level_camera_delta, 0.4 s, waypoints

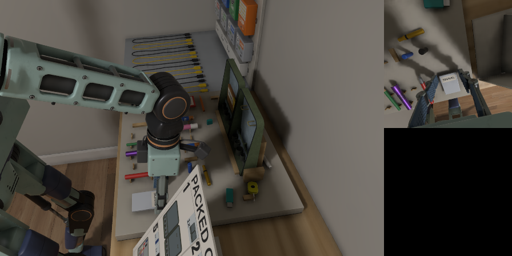R -97 562 381, -15 99 -3, 14 -1 -99, 62. Base. Camera 618, -2 68 73, 100 4 0

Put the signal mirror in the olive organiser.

R500500500500500500482 B500500500
